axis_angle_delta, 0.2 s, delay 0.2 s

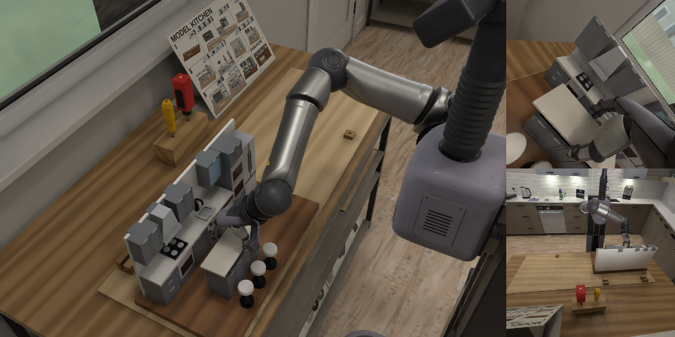R 426 166 145, 0 1 -100, 100 1 0, 54, tips 13 5 105, 20 72 106, 5 72 105, -8 36 47. Base. Camera 43 702 993, 37 -62 -69, -88 -48 -4

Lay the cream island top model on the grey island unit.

position: 0.1 -0.1 -0.1; rotation: -0.38 0.77 -0.52 0.4; gripper: 3.9; thumb: 0.1 1.5 -0.1; index: -0.1 -0.7 0.0; middle: 0.0 -0.8 -0.1; ring: 0.0 0.0 0.0
base: 0.0 0.0 0.0
